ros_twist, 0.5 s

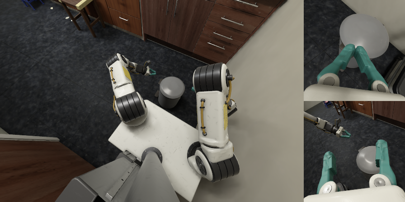R 414 -30 755, 42 87 -26, 90 -44 -4, 72. L 493 331 514, 53 -68 -50, -79 -61 0, 0. Camera -11 32 1343, 30 20 -93, 54 -84 0

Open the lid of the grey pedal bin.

right_twist: {linear: {x: 0.001, y: -0.001, z: -0.038}, angular: {x: 0.00, y: 0.00, z: 0.00}}
right_gripper: {position: 0.072}
left_twist: {linear: {x: 0.000, y: 0.001, z: -0.038}, angular: {x: 0.00, y: 0.00, z: 0.00}}
left_gripper: {position: 0.000}
